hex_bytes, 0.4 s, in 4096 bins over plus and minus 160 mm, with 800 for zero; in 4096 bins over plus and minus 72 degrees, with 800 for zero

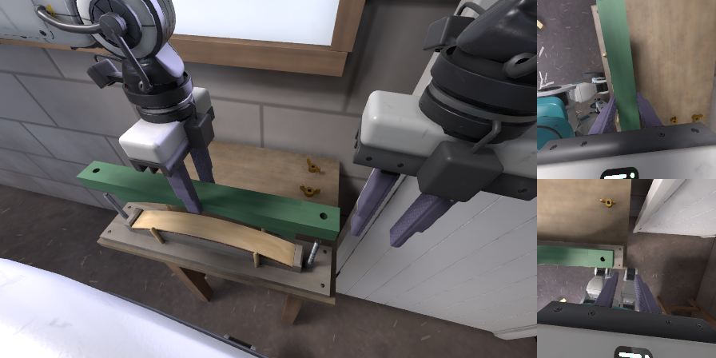R 141 249 137, 0 100 0, 95 0 -32, 37. L -120 300 235, 0 100 1, 24 -1 97, 45. Base. Head 18 48. Camera 472, 0 74 67, 100 0 0

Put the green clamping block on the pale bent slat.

800800800800800800B557FF741811800800800BA8800800800800800
